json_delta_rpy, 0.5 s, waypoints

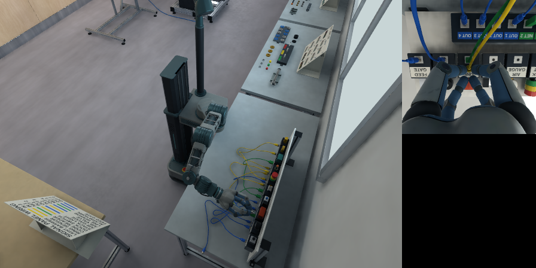R 536 -566 185, 96 -1 -28, 21 70 68, 12, tips 0 -19 157, 20 0 158, 0 13 155, -15 0 155. Base. Camera 497 -1028 1385, -25 54 -81, 91 41 -1

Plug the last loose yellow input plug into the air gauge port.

{"arm": {"position": {"x": 4.8, "y": -0.3, "z": -3.8}, "rotation": {"roll": 0.0, "pitch": 0.7, "yaw": -0.2}, "grip": 0.07, "thumb": {"thumb_x": 0.0, "thumb_y": 3.5, "thumb_z": -1.4}, "index": {"index_x": -5.1, "index_y": 0.0, "index_z": -2.1}, "middle": {"middle_x": 0.0, "middle_y": 1.4, "middle_z": 0.7}, "ring": {"ring_x": -0.6, "ring_y": 0.0, "ring_z": 0.1}}, "base": {"forward": -0.1, "left": 0.0, "turn_left": 0.0}}
